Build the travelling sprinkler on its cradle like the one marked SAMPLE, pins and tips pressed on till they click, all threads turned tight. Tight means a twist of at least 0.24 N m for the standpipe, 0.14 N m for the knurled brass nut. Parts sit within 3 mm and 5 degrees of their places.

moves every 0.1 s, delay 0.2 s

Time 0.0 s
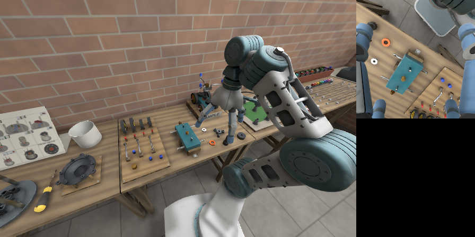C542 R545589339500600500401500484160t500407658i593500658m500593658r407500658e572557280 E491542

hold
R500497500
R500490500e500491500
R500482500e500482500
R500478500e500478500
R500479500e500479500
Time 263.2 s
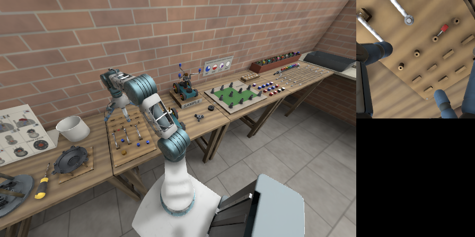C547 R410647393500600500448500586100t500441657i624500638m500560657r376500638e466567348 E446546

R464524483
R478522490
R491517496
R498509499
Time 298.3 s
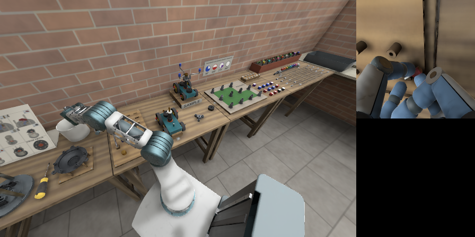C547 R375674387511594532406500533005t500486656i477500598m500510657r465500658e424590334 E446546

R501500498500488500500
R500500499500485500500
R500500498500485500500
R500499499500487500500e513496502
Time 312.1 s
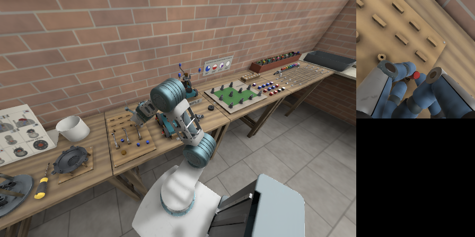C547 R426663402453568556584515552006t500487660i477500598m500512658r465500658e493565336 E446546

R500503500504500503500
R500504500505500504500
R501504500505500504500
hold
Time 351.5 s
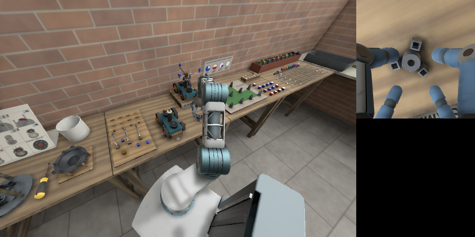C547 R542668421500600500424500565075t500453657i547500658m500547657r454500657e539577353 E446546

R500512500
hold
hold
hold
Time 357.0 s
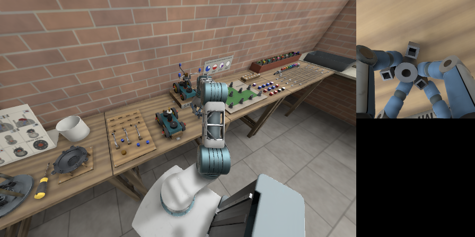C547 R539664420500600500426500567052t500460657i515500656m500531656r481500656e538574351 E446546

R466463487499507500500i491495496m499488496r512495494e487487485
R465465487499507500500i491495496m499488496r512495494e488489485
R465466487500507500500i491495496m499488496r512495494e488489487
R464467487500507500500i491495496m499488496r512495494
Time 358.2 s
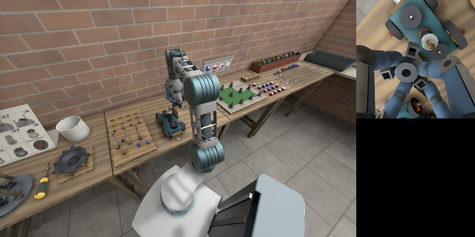C547 R494621402501600500449500586052t500460657i515500656m500531656r481500656e520559335 E446546

R494508498i492494496m499489496r512494494
R498505500i492495496m499489496r512494494
Ri492495496m499489496r512494494
Ri492495496m499489496r512494494
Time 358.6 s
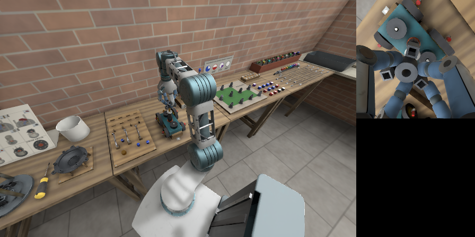C547 R486623399501600500453500588052t500460657i515500656m500531656r481500656e518559334 E446546

Ri492495496m499489496r512494494
R500501500500501500500i492495496m499489496r512494494
R499503499500502500500i492495496m499489496r512494494
R499505499i492495496m499489496r512494494
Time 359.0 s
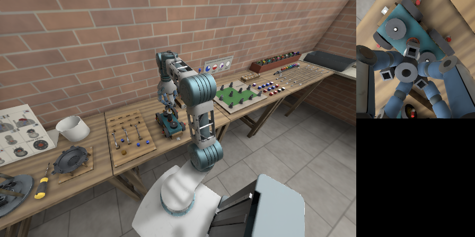C547 R486624399501600500453500588052t500460657i515500656m500531656r481500656e518559334 E446546

R500506500500501500500i492495496m499489496r512494494
R500505500i492495496m499489496r512494494
R500505500i492495496m499489496r512494494
R500506500i492495496m499490496r512494494
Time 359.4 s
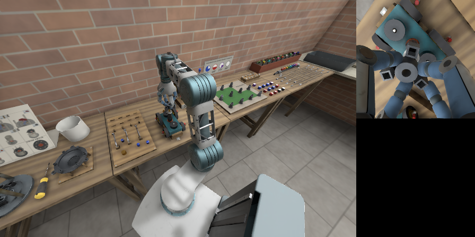C547 R486626399501600500455500589052t500460657i515500656m500531656r481500656e518559334 E446546

R500500500i492495496m499490496r512494494
Ri493495496m499490496r512494494
Ri492495496m499489496r512494494
Ri492495496m499489496r512494494
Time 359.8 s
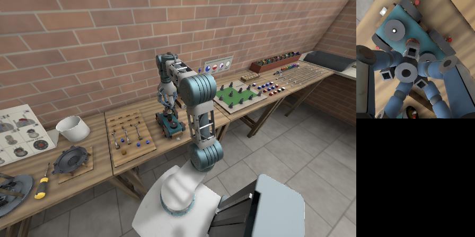C547 R486626399501600500455500589052t500460657i515500656m500531656r481500656e518559334 E446546

Ri492495496m499489496r512494494
Ri492495496m499489496r512494494
Ri492495496m499489496r512494494
R500498500i492495496m499489496r512494494
R500496500i492495496m499489496r512494494
R500495500i492495496m499489496r512494494
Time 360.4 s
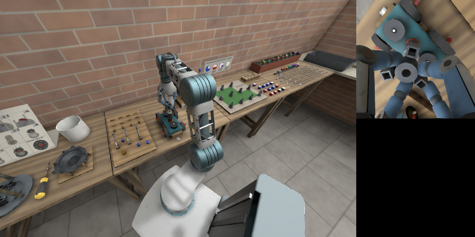C547 R486626399500600500455500589052t500460657i515500656m500531656r481500656e518559334 E446546

R500496500i492495496m499489496r512494494
R500497500i492495496m498489496r512494494
Ri492495496m498489496r512494494
Ri492495496m498489496r512494494
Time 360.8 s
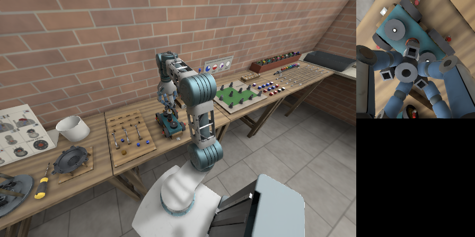C547 R486624399500600500455500589052t500460657i515500656m500531656r481500656e518559334 E446546

Ri492495496m498489496r512494494
Ri492495496m498489496r512494494
R499502500500501501500i492495496m498489496r512494494
R499504501500502501500i492495496m498489496r512494494
R500506501i492495496m498489496r512494494
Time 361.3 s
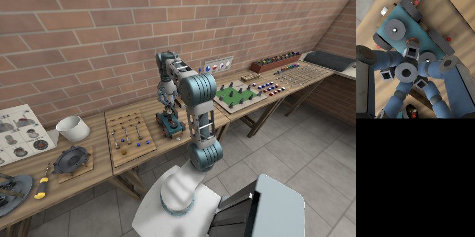C547 R486624399501600500455500589052t500460657i515500656m500531656r481500656e518559334 E446546

R500506501i492495496m498489496r512494494
R500506500i492495496m498489496r512494494
R500505500i492495496m498489496r512494494
R500505500i492495496m498489496r512494494
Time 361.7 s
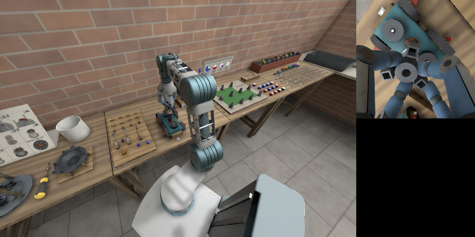C547 R485627399500600500456500590052t500460657i515500656m500531656r481500656e518559335 E446546

R500506500i492495496m498489496r512494494
R500506500i492495496m498489496r512494494
R500500500i493495496m498489496r512494494
Ri493495497m498489497r512494494
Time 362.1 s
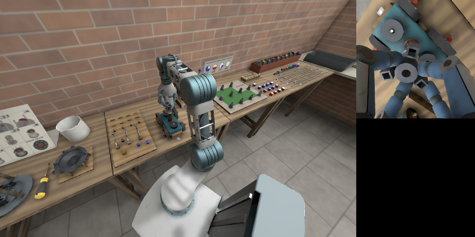C547 R485628399499600500456500590052t500460656i515500655m500531656r481500656e518559335 E446546

Ri493495497m498489497r512494494
Ri492495497m498489496r512494494
Ri492495496m498489496r512494494
Ri492495496m498489496r512494494
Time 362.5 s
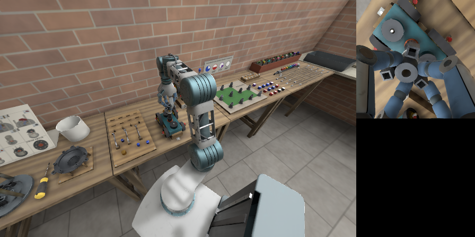C547 R485628399500600500456500590052t500460656i515500656m500531656r481500656e518559335 E446546

Ri492495496m498489496r512494494
R500502500i492495496m498489496r512494494
R500504500i492495496m498489496r512494494
R500506500i493495496m498489496r512494494
R499508500i493495497m498489496r512494494
R500500500i493495497m498489496r512494494
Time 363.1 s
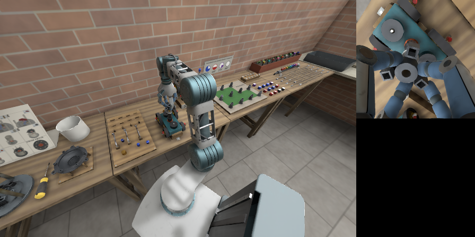C547 R485628399500600500456500590052t500460656i515500656m500531656r481500656e518559335 E446546

Ri493495497m498489496r512494494
Ri492495497m498489496r512494494
Ri493495497m498489496r512494494
Ri493495496m498489496r512494494
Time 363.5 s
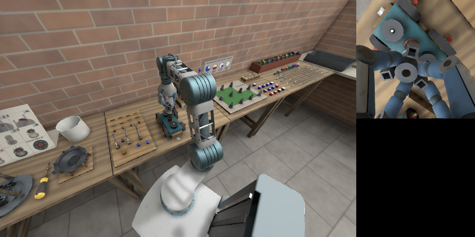C547 R486628399500600500456500590051t500460656i515500656m500531656r481500656e518559335 E446546

Ri493495496m498489496r512494494
R499500500i493495496m498489496r512494494
R499498500i493495497m498489496r512494494
R500496500i493495497m498489496r512494494
R500495500i493495497m498489496r512494494
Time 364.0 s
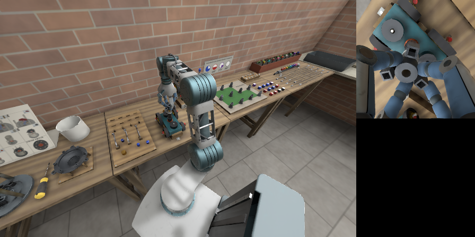C547 R485628399500600500456500590052t500460656i515500656m500531656r481500656e518559335 E446546

R500495500i492495496m498489496r512494494
Ri492495496m498489496r512494494
Ri492494496m497489496r512494494
Ri492494496m497489496r512494494
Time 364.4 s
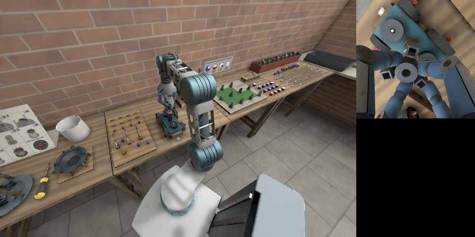C547 R485626399500600500456500590052t500460657i515500656m500531656r481500656e518559335 E446546

Ri492494496m497489496r512494494
R499501500500500499500i492494496m497489496r512494494
R498502500499498498500i492494496m497489496r512494494
R497503500498497498500i492494496m497489496r512494494
R499504500i492494496m497489496r512494494
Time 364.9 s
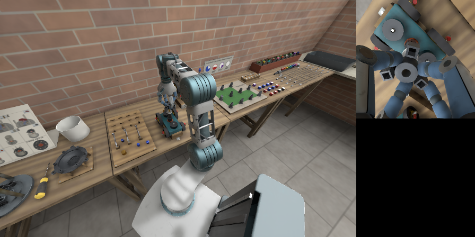C547 R485626399500600500456500590052t500460657i515500656m500531656r481500656e518559335 E446546

R500505500i492494496m497489496r512494494
R500505500i492494496m497489496r512494494
R500506500i492494496m497489496r512494494
R500506500i492494496m497489496r512494494
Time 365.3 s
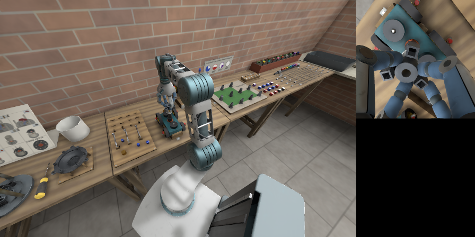C547 R485628399502600498454502589052t500460657i515500656m500531656r481500656e516559336 E446546

R500506500i492494496m497489496r512494494
R500505500i492494496m497489496r512494494
R500505500i492494496m497489496r512494494
R500506500i492494496m497489496r512494494
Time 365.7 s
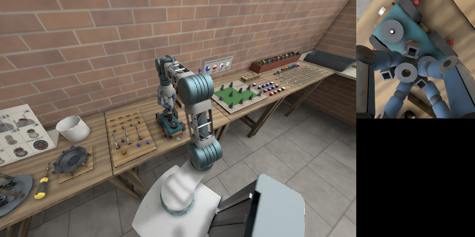C547 R485631399502600498454502589052t500460657i515500656m500531656r481500656e516559336 E446546

R500506500i492494496m497489496r512494494
R500506500i492494496m497489496r512494494
R500505499i492494496m497489496r512494494
R500505499i492494496m497489496r512494494
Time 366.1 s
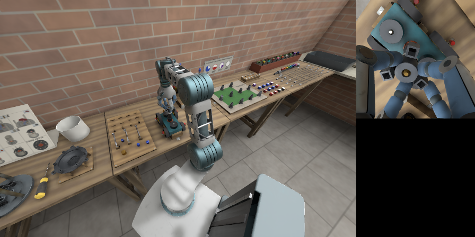C547 R485633399502600498454502589052t500460657i515500656m500531656r481500656e516560336 E446546

R500504500i492494496m497489496r512494494
Ri493494496m497489495r512494494
Ri493494496m497489495r512494494
Ri493494496m497489495r512494494
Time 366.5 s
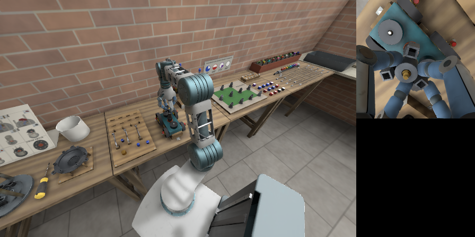C547 R485635399502600498454502589052t500460656i515500656m500531656r481500656e516560337 E446546

Ri493494497m497489496r512494494
R500500500i493494497m497489496r512494494
Ri493494497m497489496r512494494
Ri492494496m497489496r512494494
Ri492494496m497489496r512494494
Rt500509498i495497498m498493498r508497497
Rt500502499i499499499m500498499r502499499
R500501500t500498500i502500500m500502500r498500500
Rt500497500i504500500m500504500r496500500
Rt500494500i510500500m500507500r491500500
Rt500490500i528500501m500511501r475500500
Rt500493501m500508502r478500501
Rt500500501i518500501m500505501r485500501
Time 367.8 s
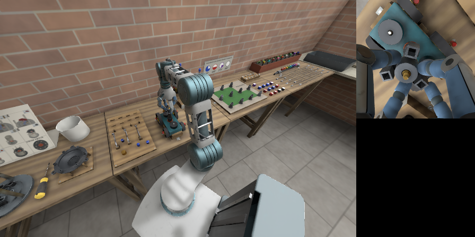C547 R485635399502600498454502589059t500456657i519500656m500535656r477500656e516560337 E446546

Rt500506501m500502501
Rt500507500
R500498500t500504500
R500493500
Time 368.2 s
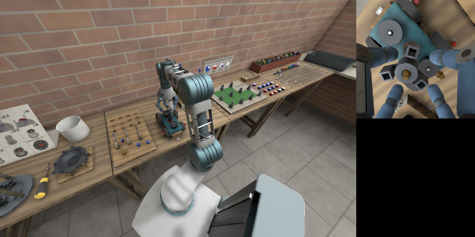C547 R485635399502600498454502589071t500453658i543500657m500543657r457500657e516560337 E446546

R500486499
R499476499
R494471496500497500500
R482477486500491500500
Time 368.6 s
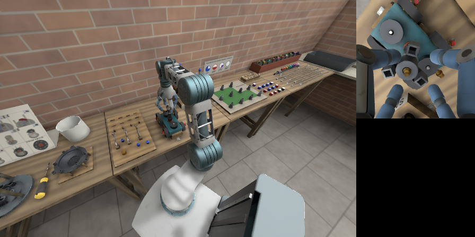C547 R485632399502600498454502589068t500456658i543500657m500543658r456500657e516559336 E446546

R472488477500487500500
R467499471500484500500
R466506470500483500500
R465510470500483500500
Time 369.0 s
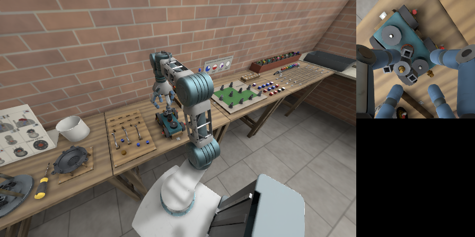C547 R478623394502600499444502583068t500456658i543500657m500543658r456500657e515557333 E446546

R465512471499483501500
R465512471499483501500
R466513471500484501500
R466514470500483501500
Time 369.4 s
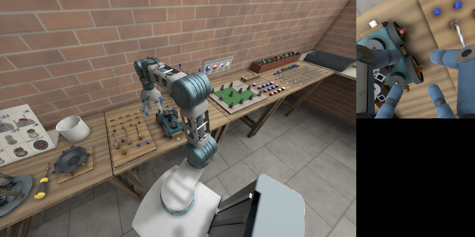C547 R464627381502600499425502566068t500456658i543500657m500543658r456500657e512556329 E446546

R466514470499483500500
R466514471499484500500
R466514471500484501500e484505500
R467515471500483501500e482505499
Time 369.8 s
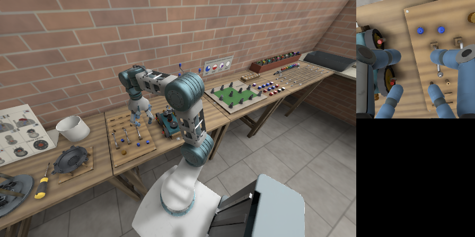C547 R449632368502600500411502546068t500456658i543500657m500543658r456500657e506556327 E446546

R468516472500484501500e480507499
R466518472500484501500e478505499
R467520472500484501500
R468523473500484501500
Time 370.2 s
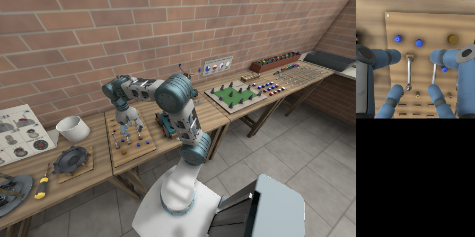C547 R434639356501600500403501523068t500456658i543500657m500543658r456500657e498558327 E446546

R471526475500486500500
R476528479500488500500
R482527484499491501500
R491521491499495501500
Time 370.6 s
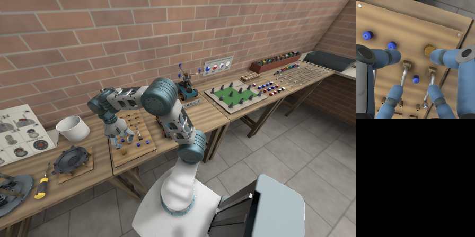C547 R421649344501600500400501500068t500456658i543500657m500543658r456500657e486561326 E446546

R497514497500498501500
R499507499
hold
hold
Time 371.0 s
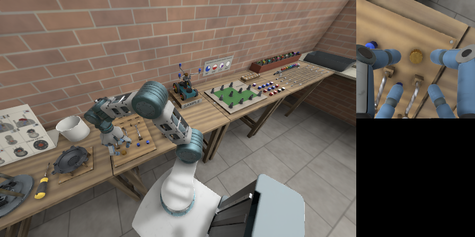C547 R416658339501600500400501491068t500456658i543500657m500543658r456500657e480563326 E446546

R501502500500497500500t500503500i498500500m500497500r502500500
R501506500500493500500t500512500i489500500m500488500r512500500
R501512499500487500500
R502517498500482500500t500504499i495500499m500494499r506500499
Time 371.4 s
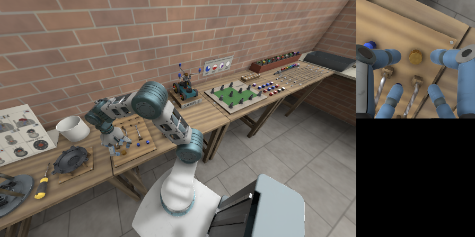C547 R416659339500600500401500489067t500457658i543500657m500543658r457500657e480563326 E446546

R502523498500485500500t500516494i477500491m500476490r524500491
R501526499500491500500t500505499i494500499m500493498r507500498e492509501
R501522500t500514495i480500493m500480492r520500492e493509501
R500515500t500493503i508500504m500510504r490500504e497507500
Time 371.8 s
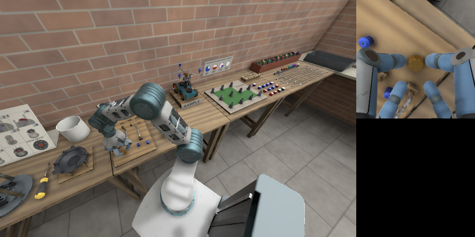C547 R417666339500600500405500469042t500469656i531500656m500530656r470500656e478565327 E446546

R500507499m500511504r490500504
R501505500500500500500t500490504i512500505m500515506r486500506
Rt500496502i506500503m500507503r493500503
Rt500499500i502500501m500502501r498500501
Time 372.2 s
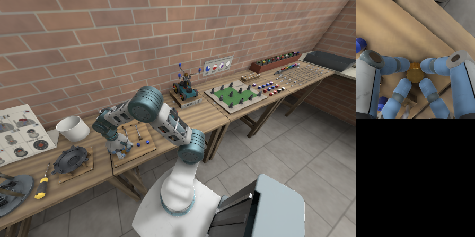C547 R417673339500600500406500466035t500472656i526500655m500525655r474500655e475568327 E446546

Rt500506500i494500500m500494500r507500500
Rt500506499i494500498m500494498r506500498
Rt500515494i477500490m500477490r523500490
Rt500505500i495500500m500495500r505500500
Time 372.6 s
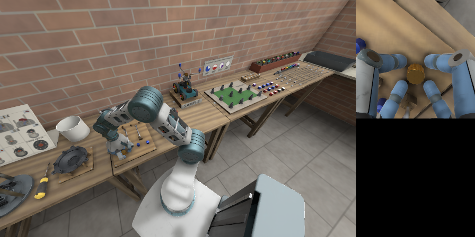C547 R417673339500600500406500466043t500469658i531500658m500531658r469500658e476568327 E446546

hold
Rt500504498i491500496m500493497r509500496
Rt500519489i471500482m500471482r529500481
Rt500529479i457500464m500457465r543500464
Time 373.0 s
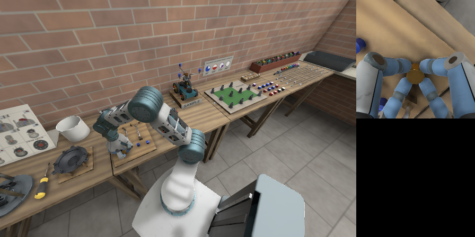C547 R417673339500600500406500466026t500477657i523500656m500522656r478500657e476568327 E446546

Rt500528480i457500464m500458465r543500464
Rt500527482i458500465m500459466r542500465
hold
hold
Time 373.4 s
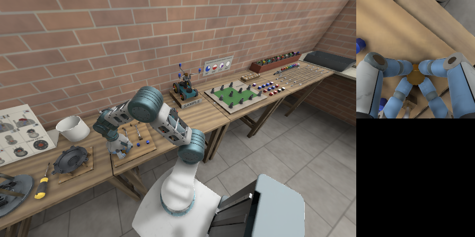C547 R417673339500600500406500466020t500481654i520500655m500519655r481500655e476568327 E446546

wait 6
R500493500
R501485501
R506475505500498500500
R512467510500496500500
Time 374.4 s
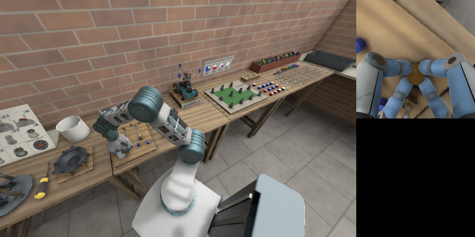C547 R417673339500600500406500466020t500481654i520500655m500519654r481500655e476568327 E446546

R521464517500493500500
R529466522500490500500
R533469526500489500500
R534471527500489499500
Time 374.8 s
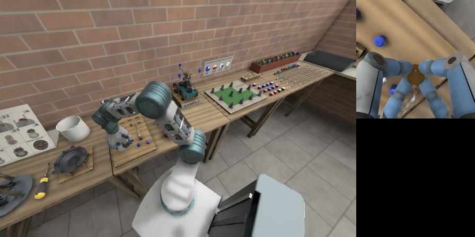C547 R422660343500600500408500460020t500481654i520500655m500519654r481500655e485562327 E446546

R534473527500489499500
R534474528500489499500t500526483m500459465
R535474528500488499500
R535475528500488500500
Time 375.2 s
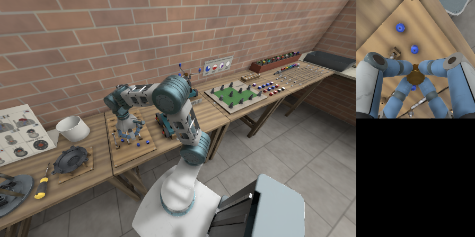C547 R436647354499600500416500445020t500481654i520500655m500519654r481500655e499558327 E446546

R535476528500488500500
R535476529500488499500
R535477529500488499500
R535478529500488500500
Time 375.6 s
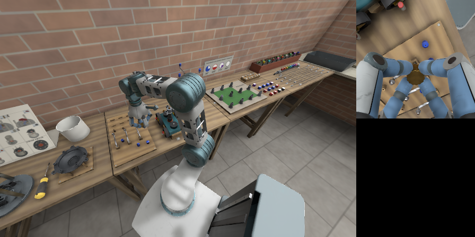C547 R451636366499600500427499432020t500480654i520500655m500519654r481500655e509556326 E446546

R536478529500488500500
R536479529501488499500
R536481529501488499500
R536484529500488500500e509505509
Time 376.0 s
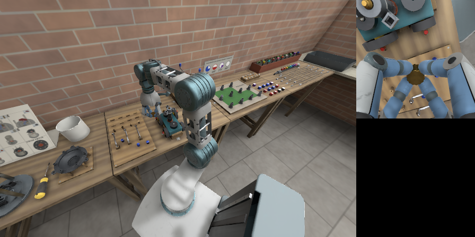C547 R466626379499600499441499420020t500480654i520500655m500519654r481500655e515555326 E446546

R535494528500489500500e508506512
R531505525500491499500t500525484i458500464e506506511
R519510516500494499500e503503507
R508511507501497500500
